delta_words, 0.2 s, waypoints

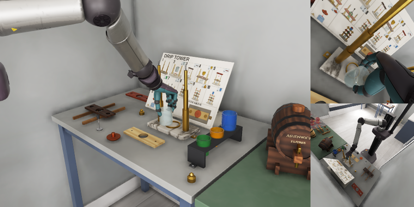R 27 427 1039, 7 100 -5, 71 -2 71, 49, tips 15 11 125, 24 75 125, 6 75 125, -10 43 56, -22 42 51. Base. Camera 526, -1 36 93, 100 4 0

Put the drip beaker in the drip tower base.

R right 23 down 4 away 23 tipaway 0 close 15t501523497i499488498m500489497r500500500l500500500
